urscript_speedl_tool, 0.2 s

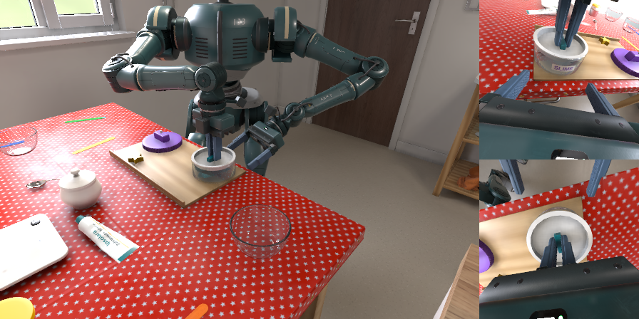R -66 383 697, 0 100 -1, 72 -1 -69, 11. L 6 418 750, -77 43 -47, -52 -1 85, 110. Base. Camera 1196, 0 50 87, 100 0 0

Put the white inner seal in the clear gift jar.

speedl(in_tool([0.000, 0.000, 0.000, 0.02, 0.02, 0.00]), a=5) # right
rq_move(191) # right
speedl(in_tool([0.002, -0.004, 0.001, 0.00, 0.00, 0.00]), a=5) # left
rq_move(0) # left
set_base([0.000, 0.000, 0.00])
